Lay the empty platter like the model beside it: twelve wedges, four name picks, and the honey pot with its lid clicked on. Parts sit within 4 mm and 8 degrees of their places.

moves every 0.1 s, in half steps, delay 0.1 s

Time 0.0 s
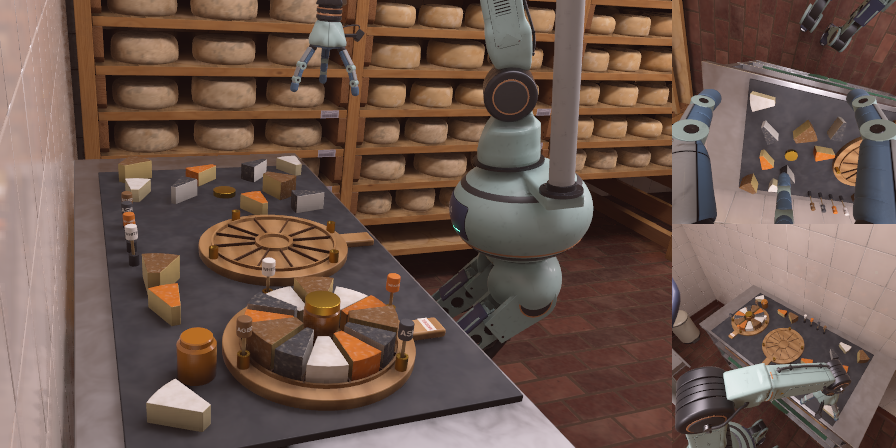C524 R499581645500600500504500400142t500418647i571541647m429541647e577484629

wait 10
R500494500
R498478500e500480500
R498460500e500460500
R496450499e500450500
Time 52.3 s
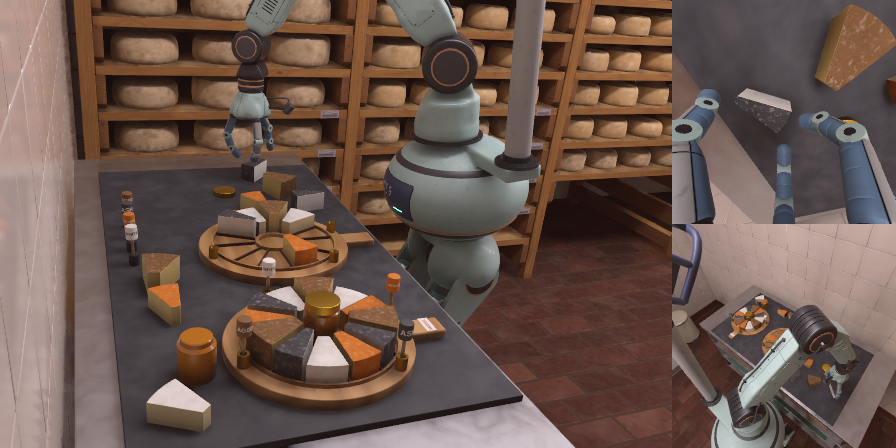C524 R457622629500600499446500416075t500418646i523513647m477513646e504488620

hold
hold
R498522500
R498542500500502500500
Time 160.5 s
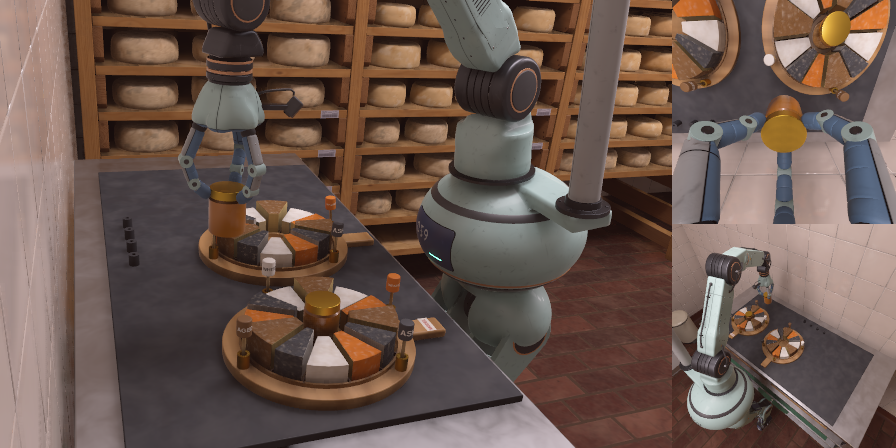C524 R468583469499600499480499402044t500469645i526515645m475515645e528489518

R523492620502508498500
R522492618502510498500
R522492618500510500500
R522490618500508500500
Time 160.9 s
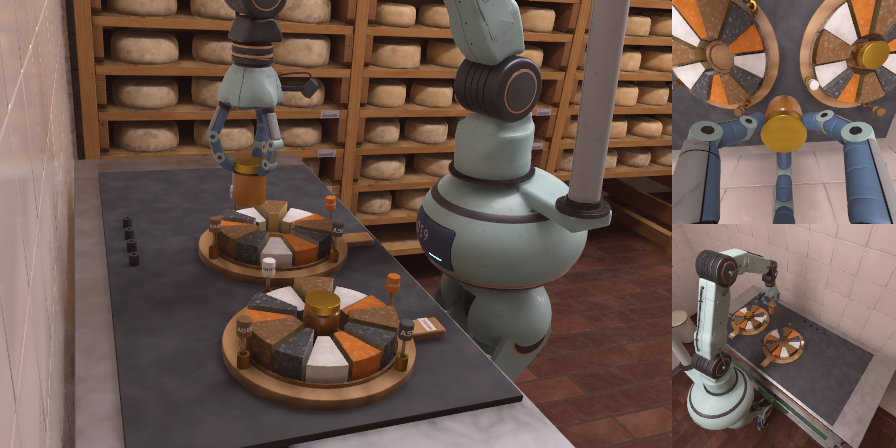C524 R473582495500600499473499404044t500469645i526515645m474515645e536478532

R522492618502508498500
R522500616502508498500
R521514611502508498500
R516548590502506498500
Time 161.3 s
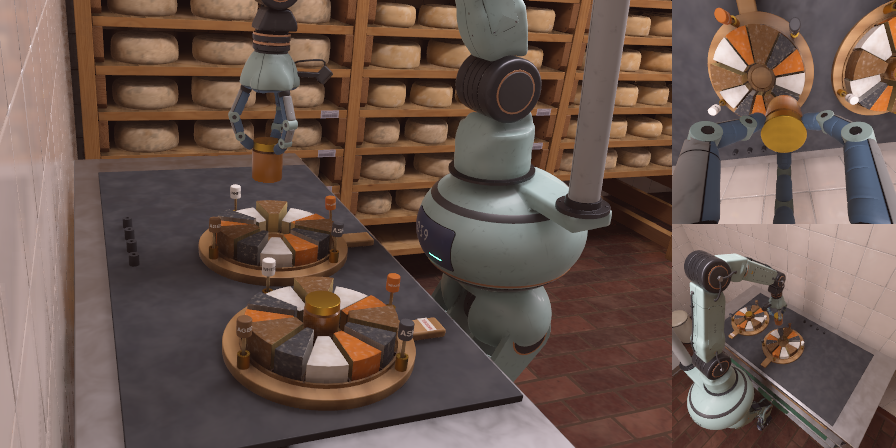C524 R477582521500600499467499405044t500469645i526515645m474515645e544472543

R512584567502506500500
R506608538502506500500
R502612511502504500500
R502602500
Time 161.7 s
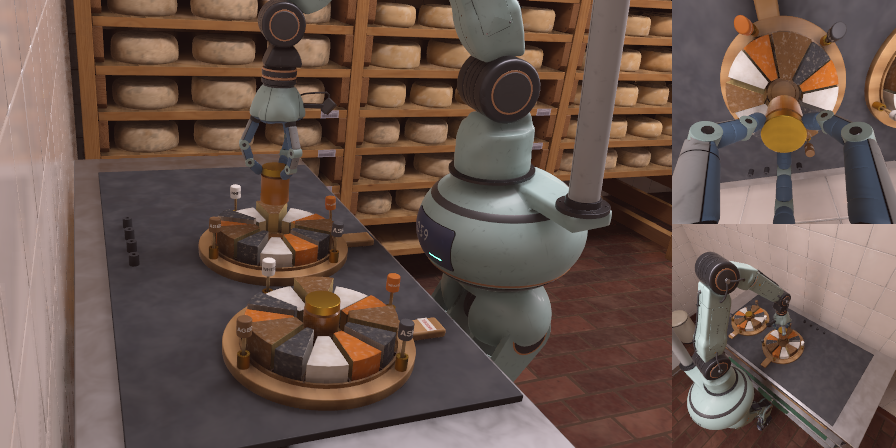C524 R480601533500600499463500407044t500469645i526515645m474515645e539474546

R500576498500502500500
R502544500
hold
hold
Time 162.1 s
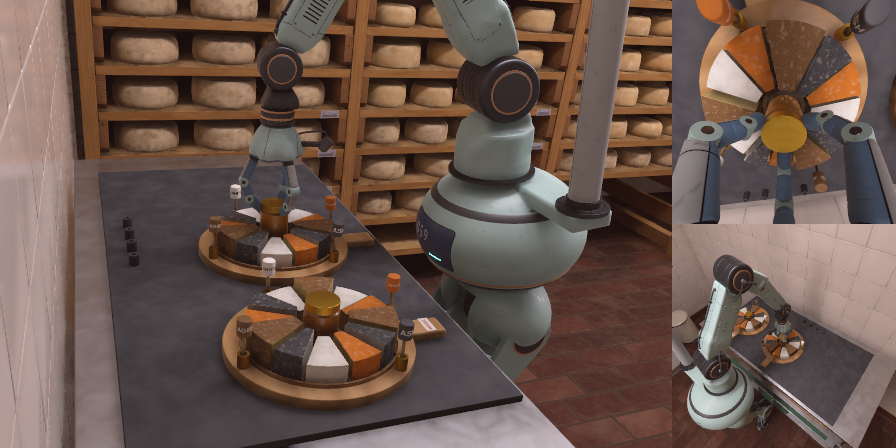C524 R480615533500600500462500407044t500469645i526515645m474515645e527481543

hold
hold
R500510500
R500520500
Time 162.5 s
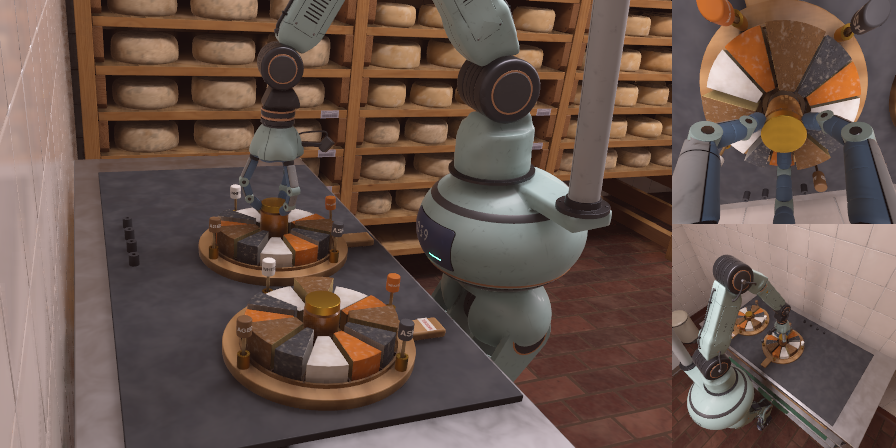C524 R480615533500600500462500407044t500469645i526515645m474515645e527481543

R500520500
R500514500
hold
hold
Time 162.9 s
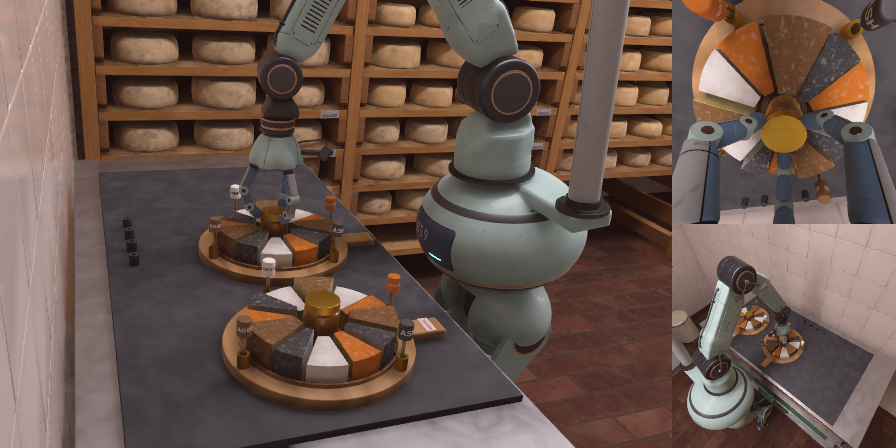C524 R480619533500600500462500407044t500469645i526515645m475515645e524483542

hold
R500500500t500518493i478487490m521487490
Rt500506498i492495498m508495498
R500498500t500499500i501500500m499500500
R500494500t500497500i502501500m497501500
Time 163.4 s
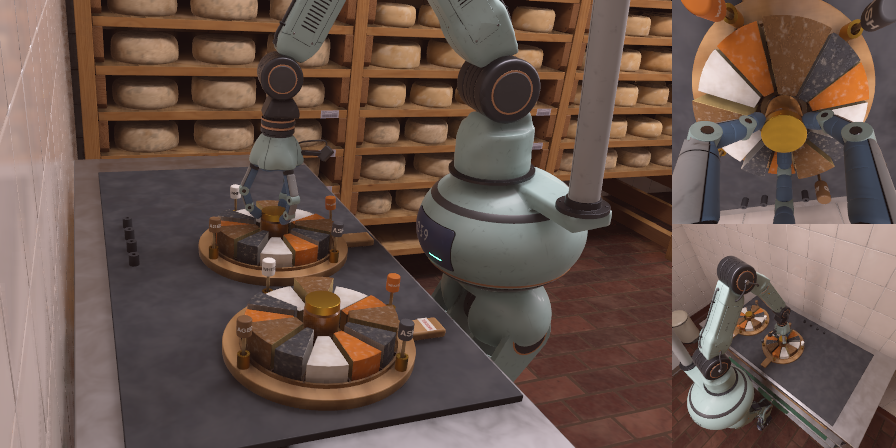C524 R480619533500600500462500407046t500468645i527516646m474516645e524483542

R500474500t500496500i503502500m496502500
R506448501
R523424506i503502500m497502500
R541412509t500498501i503502501m497502501
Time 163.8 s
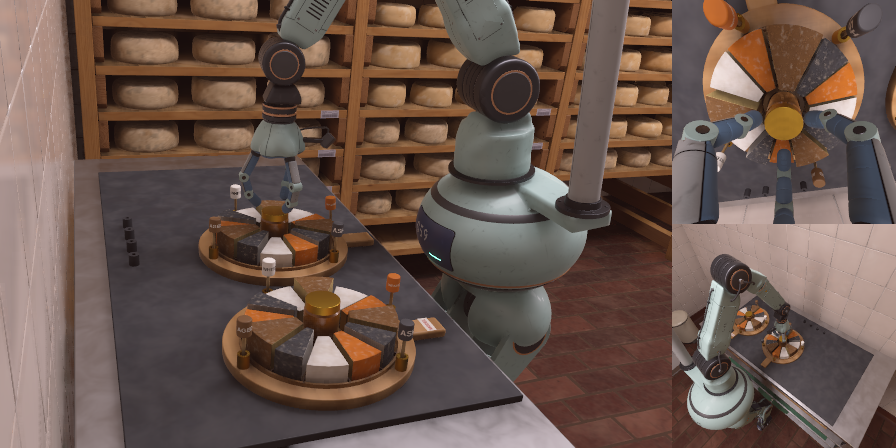C524 R481611533500600500462500407054t500464646i530517646m470517645e529480543

R551404511t500498501m497502501
R551406511t500498501
R543428510i501501500
R533452508t500499500
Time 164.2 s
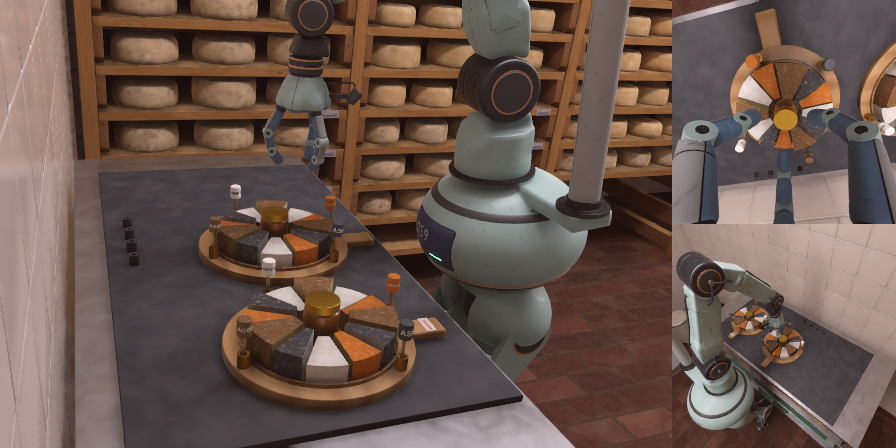C524 R491591536499600499462499407060t500462647i533519647m467519646e550469548

R518476503m499500500
Ri501500500
hold
hold
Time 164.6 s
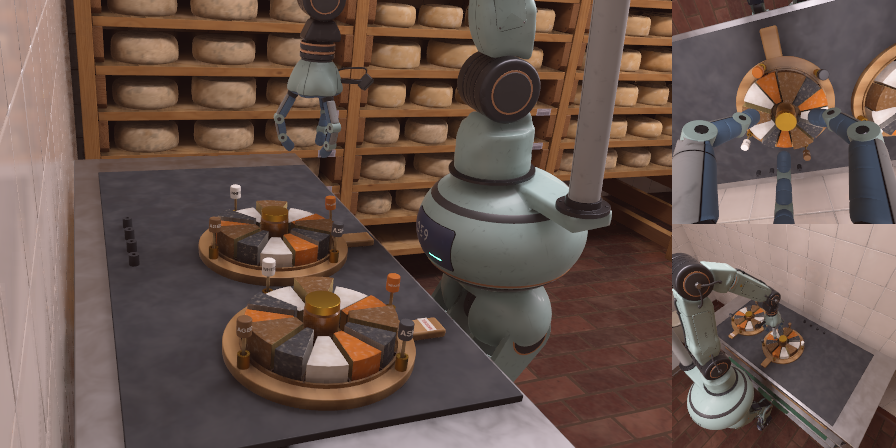C524 R495586536500600500462500407061t500461647i533519647m467519646e558467550

hold
hold
hold
hold
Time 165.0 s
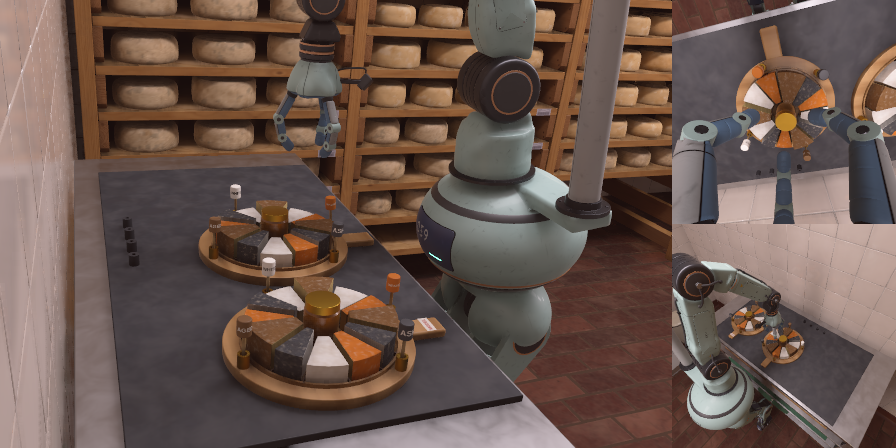C524 R495586536500600500462500407061t500461647i534519647m467519646e558467550

hold
hold
hold
hold
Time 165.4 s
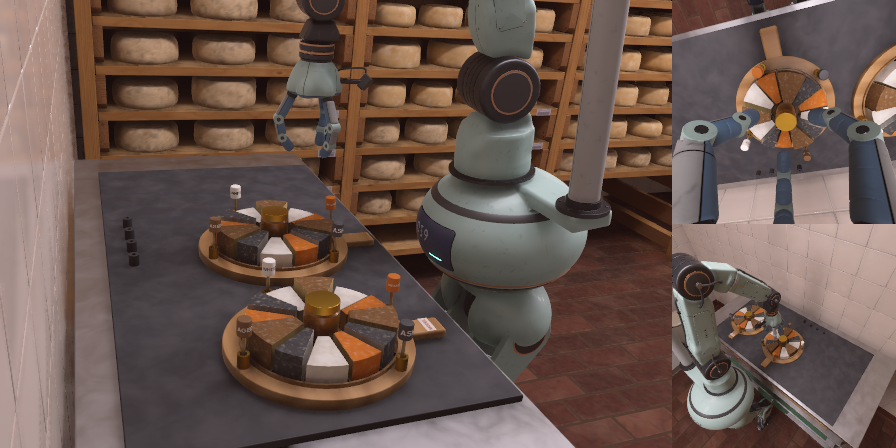C524 R495586536500600500462500407061t500461647i534519647m467519646e558467550

done
